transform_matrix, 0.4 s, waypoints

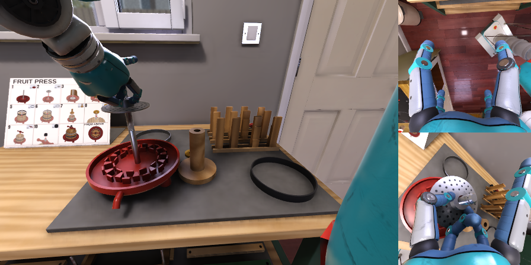R 491 -200 227, 49 -58 -65, -77 -63 -2, 24, tips 0 -31 122, 99 0 106, 0 6 120, 17 0 79. L 411 289 403, 0 0 -100, 0 -100 0, 126, tips 0 73 123, 73 0 123, 0 -73 123, -73 0 123. Base. Head -46 24. Camera 141 -66 298, 63 -66 -41, -72 -70 0
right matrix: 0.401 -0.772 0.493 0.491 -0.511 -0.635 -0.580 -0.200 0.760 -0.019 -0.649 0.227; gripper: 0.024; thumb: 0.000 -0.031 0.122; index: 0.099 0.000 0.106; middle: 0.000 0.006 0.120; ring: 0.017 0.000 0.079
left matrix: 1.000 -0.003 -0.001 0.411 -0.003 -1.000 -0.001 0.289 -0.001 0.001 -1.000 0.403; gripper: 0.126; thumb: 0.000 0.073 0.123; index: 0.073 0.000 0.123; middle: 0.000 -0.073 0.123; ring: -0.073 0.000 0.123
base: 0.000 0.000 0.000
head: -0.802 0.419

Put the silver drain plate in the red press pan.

right matrix: 0.419 -0.771 0.479 0.491 -0.526 -0.636 -0.564 -0.201 0.740 -0.016 -0.673 0.166; gripper: 0.009; thumb: 0.000 -0.018 0.117; index: 0.100 0.000 0.105; middle: 0.000 -0.010 0.110; ring: 0.017 0.000 0.080
left matrix: 1.000 0.000 -0.001 0.411 0.000 -1.000 0.000 0.288 -0.001 0.000 -1.000 0.403
